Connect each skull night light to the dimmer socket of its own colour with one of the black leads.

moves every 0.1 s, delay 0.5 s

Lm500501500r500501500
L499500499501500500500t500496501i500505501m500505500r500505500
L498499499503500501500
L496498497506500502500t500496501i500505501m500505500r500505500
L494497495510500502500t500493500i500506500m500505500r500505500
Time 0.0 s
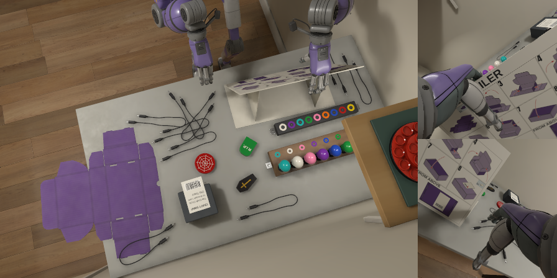C576 R499766386500600500523500403096t515488623i521606624m504606625r487607622e459771447 L585740365500600500476500597096t515512623i521394624m504394625r488393622e616729443

L490496492513500503500t500494500m500505500r500505500
L488496491515500504500t500495500i500504500m500505500r500505500e484483474
L488496492515500504500t500495500i500505500m500505500r500505500e487478476
L490496493514500503500t500494500i500505500m500505500r500505500e490476481
L493497495510500503500t500494500m500505500r500505500e493480486
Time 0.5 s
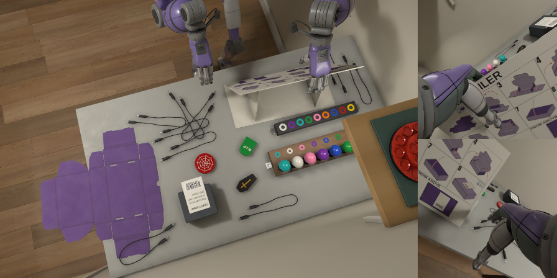C576 R499766386500600500523500403096t515488623i521606624m504606625r487607622e459771447 L583739364498600509476491597091t515506624i521401626m504400625r488400622e613727438

L495497496506500502500t500495500i500505500m500505500r500505500e496486492
L498499498503500501500t500495500i500505500m500505500r500505500e498493496
Lt500495500i500505500m500505500r500505500
Lt500495500i500505500m500505500r500505500
Lt500495500i500505500m500505500r500505500
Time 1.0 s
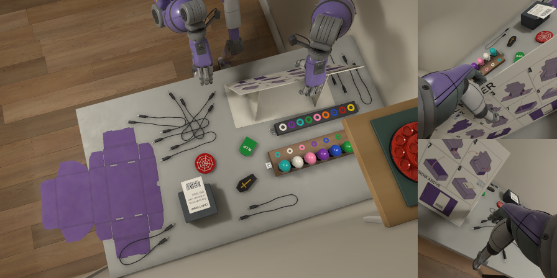C576 R499766386500600500523500403096t515488623i521606624m504606625r487607622e459771447 L578737361492594534478465591073t515497624i521409625m504408625r488408622e607716427

Lt500495500i500505500m500505500r500505500
Lt500496500i500505500m500505500r500505500
Lt500496500i500505500m500505500r500505500
Lt500496500i500505500m500505500r500505500
Lt500496500i500505500m500505500r500505500
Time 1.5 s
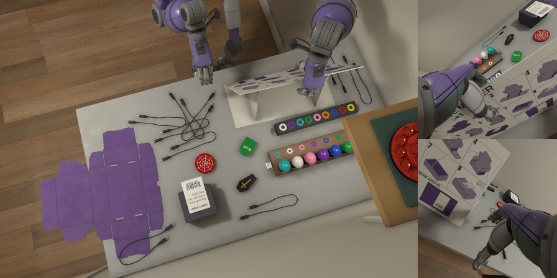C576 R499766386500600500523500403096t515488623i521606624m504606625r487607622e458771447 L577736361491593536478463590059t515490624i521417625m504416625r488416622e606714426

Lt500496500i500505500m500505500r500505500
Lt500496500i500505500m500505500r500505500e504494501
Lt500496500i500505500m500505500r500505500e510484503
Lt500496500i500505500m500505500r500505500e513477505
Lt500496500i500505500m500505500r500505500e512475505
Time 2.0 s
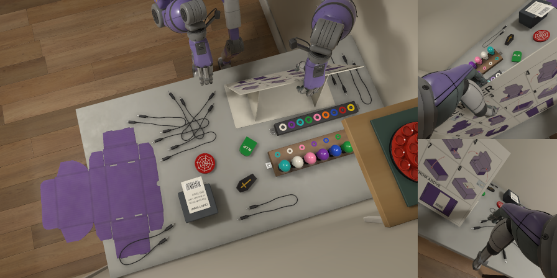C576 R499766386500600500523500403096t515488623i521606624m504606625r487607622e458771447 L577736361491593536478463590045t515484624i521425625m504424625r488423622e606714426

L500500500t500496500i500505500m500505500r500505500e510475504
Lt500496500i500505500m500505500r500505500e509477505
Lt500496500i500505500m500505500r500505500e507475504
Lt499496500i500505500m500505500r500505500e506474505
Lt499495500i500506500m500505500r500505500e504474504
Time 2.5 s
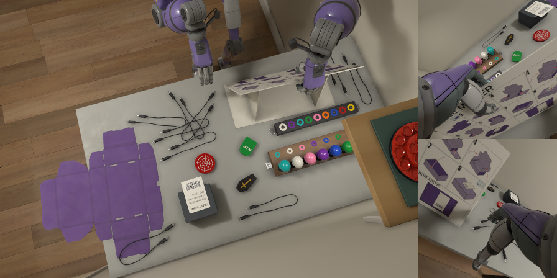C576 R499766386500600500523500403096t515488623i521606624m504606625r487607622e458771448 L577736361491593536478463590031t515478624i521432625m504431625r488431622e611706428

Lt500495500i500506500m500505500r500505500e503480504
Lt500495500i500506500m500505500r500505500
L500500500t500495500i500506500m500505500r500505500
Lt500495500i500502500m500505500r500505500
Lt500495500i500500499m500505500r500505500
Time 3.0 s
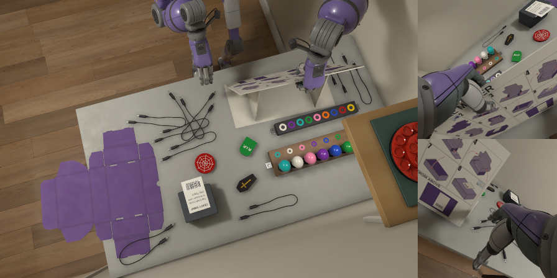C576 R499766386500600500523500403096t515488623i521606624m504606625r487607622e458771447 L577737361491593536478463590018t515472624i521440626m504439625r488439622e614692430

Lt500495500m500505500r500504500
Lt500495500
Lt500497499i500501500m500501499r500501499
Lt501490496i500506498m500503497r500503499
Lt502483493i499510496m500505496
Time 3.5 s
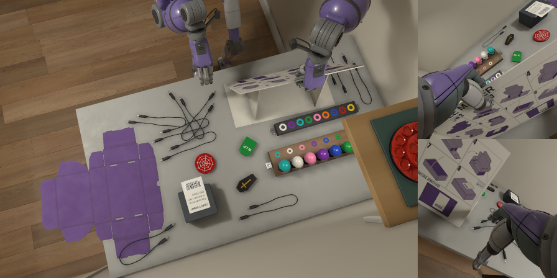C576 R499766386500600500523500403096t515488623i521606624m504606625r487607622e459772447 L577737361491593536478463590004t515465624i521446626m504446626r488446622e615690430

L500498501t502481492i499510496m500507496r500504498
L500496503t502482493r501505498
L499492505
L498489507r501504498
L498486508m501506497
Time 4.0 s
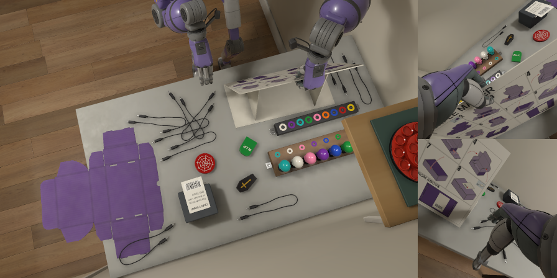C576 R499766386500600500523500403096t515488623i521606624m504606625r487607622e459772447 L577737361491593536478463590000t515461624i521448624m504448625r487448622e615690430

L498484509
L498484508
L498486506r500501500
L498490504501500500500
L499493503
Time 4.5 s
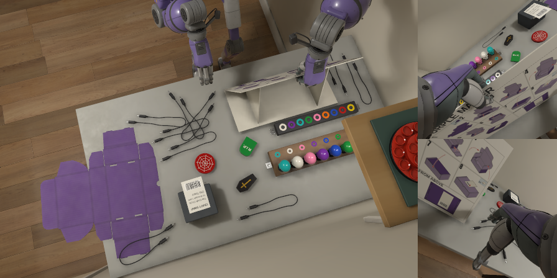C576 R499766386500600500523500403096t515488623i521606624m504606625r487607622e459772447 L576733364491593536478463590000t515461624i520448624m504448625r488449621e616689432

L500496502
hold
L500499500
hold
hold
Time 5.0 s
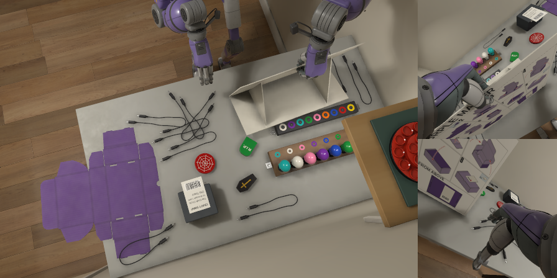C576 R499766386500600500523500403096t515488623i521606624m504606625r487607622e459772447 L576727367491593536478462590000t516461624i520447625m504449625r488450621e617686433

L500496500t500482493m500505498r500502499
L500492501
L499486503
L499480504
L498474505
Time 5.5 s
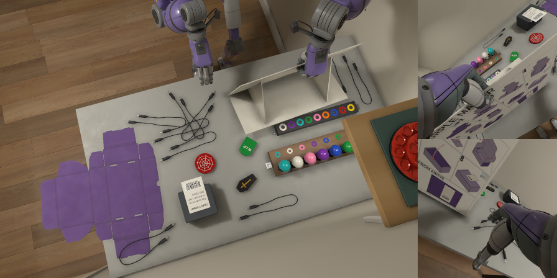C576 R499766386500600500523500403096t515488623i521606624m504606625r487607622e459772447 L576726367491593537478462590000t516461624i520447625m504449625r488450621e617686433

L498471506e498484502
L499473505e498484502
L499476504
L499485503
L500489502
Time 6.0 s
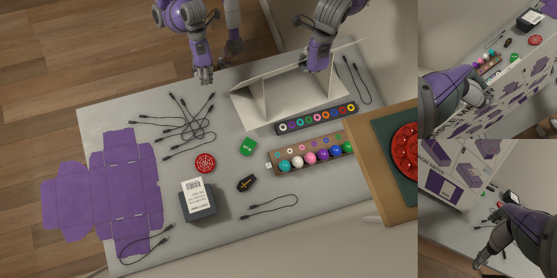C576 R499766386500600500523500403096t515488623i521606624m504606625r487607622e459772447 L575718368491593536478463590000t515461624i520447625m504449625r487450621e616683433

L500495501
hold
hold
hold
B501497498
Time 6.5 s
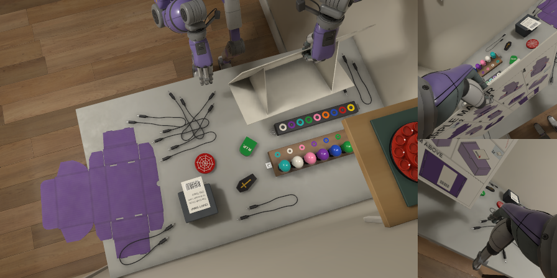C576 R499766386500600500523500403096t515488623i521606624m504606625r487607622e459772447 L575708370491593537478462590000t515461624i520447625m504449625r487451621e615677434

Lt500482493i500510496r501500500 B502493494
B504488490
B505483486
B507478482
B508474478
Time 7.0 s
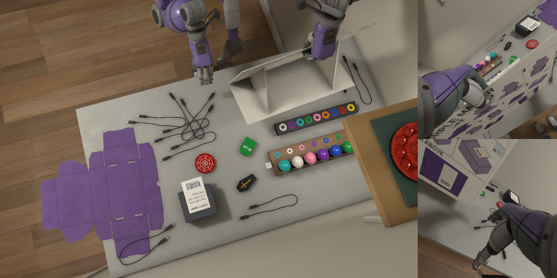C576 R499766386500600500523500403096t515488623i521606624m504606625r487607622e458772447 L574707370491593536478462590000t515461624i520447625m504449625r487451621e615677433

B509471475
B509467472
B510465471
B510463469
B511462468
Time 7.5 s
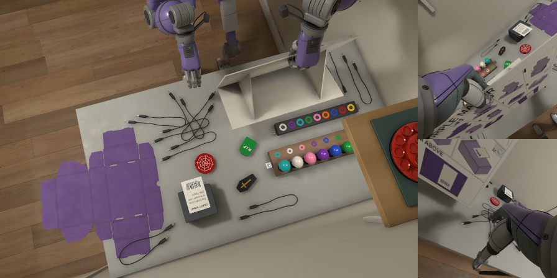C576 R484766381500600500518500402096t515488623i521606624m504606625r487607622e447772445 L559708362493593537483462591000t515461624i521447625m504449625r488450621e603677422

B511463468
B511463469
B510463469
B510465471
B509468473
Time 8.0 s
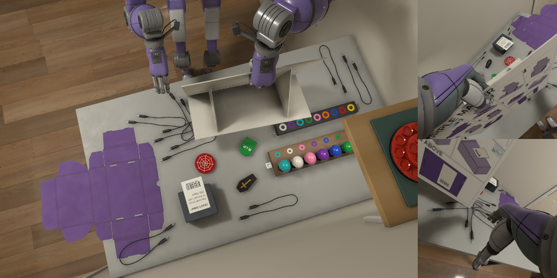C576 R454766375500600500507500400096t515488623i521606624m504606625r487607622e425772443 L526708348497593538494462592000t515461624i521447625m504449625r488450621e577677403

B509471475
B508474478
B507478482
B505483486
B503488490
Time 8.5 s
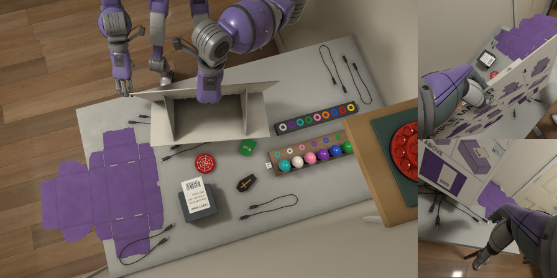C576 R424766373500600500496500400096t515488623i521606624m504606625r487607622e403772444 L493708337502593538504462593000t515461624i521447625m504449625r488450621e549677387

B502493493
B503497496
B509497494
B519493486
Lt499483492r499500500 B532487476
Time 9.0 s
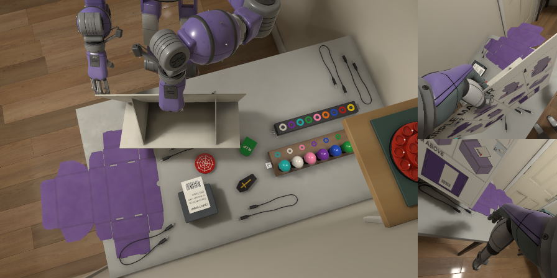C576 R407766373500600500489500401096t515488623i521606624m504606625r487607622e390772445 L473708333504593537510462592000t515461624i521448625m504449625r488450621e533677379

B543482467
B551478460
Lt499483493i499511495r501502499 B555476457
B559475455
B559475455
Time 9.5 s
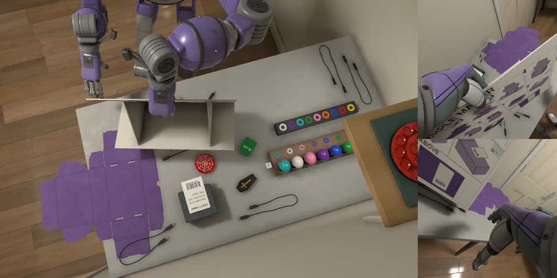C576 R400766369500600500485500401096t515488623i521606624m504606625r487607622e385772440 L464707326505593537514463592000t515461624i521447625m504449625r488450621e525677369

B556477457
B551479460
B542482467
B532486475
B520492484
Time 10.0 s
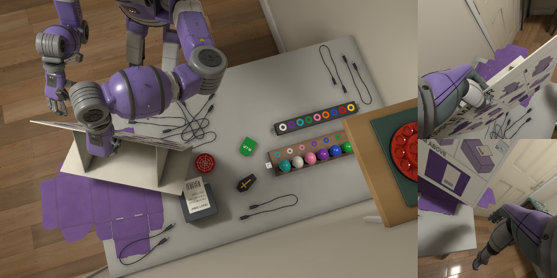C576 R367766350500600500470500405096t515488623i521606624m504606625r487607622e365772424 L424708298511593536528462588000t515462624i520448624m504449625r488450621e492677331

B508497493
hold
hold
hold
hold
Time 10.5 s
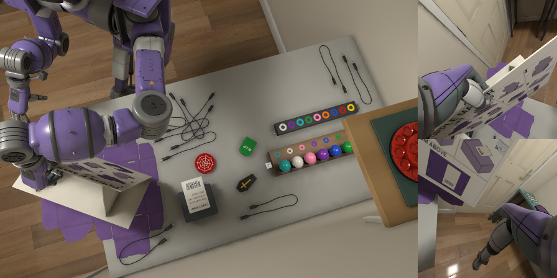C576 R343767341501600500459501409096t515488623i521606624m504606625r487607622e349772415 L393708282516592535538462584000t515462624i520448624m504449625r488450621e465677308

hold
hold
hold
L500500500500501500500
L501501499500503500500
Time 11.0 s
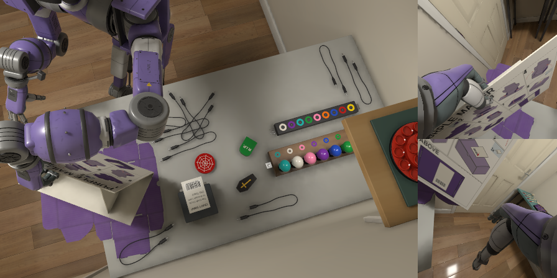C576 R343766341500600500459500409096t515488623i521606624m504606625r487607622e349772415 L394708283515593534538462585000t515462624i520448624m504449625r488450621e464677308

L502502499501506500500
L503502499501508501500
L504503498501510501500
L504504498501512501500
L504504498502513501500
